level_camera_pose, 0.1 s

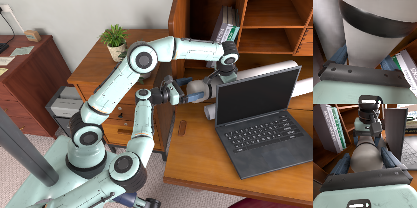R 89 582 623, 93 15 35, 35 0 -94, 90. L 224 633 673, 12 95 28, -31 -23 92, 88. Camera 726, -9 73 68, 99 12 0
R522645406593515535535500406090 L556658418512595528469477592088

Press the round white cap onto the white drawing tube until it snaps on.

R521645405593514534535501406080 L553658417509596527470477592078
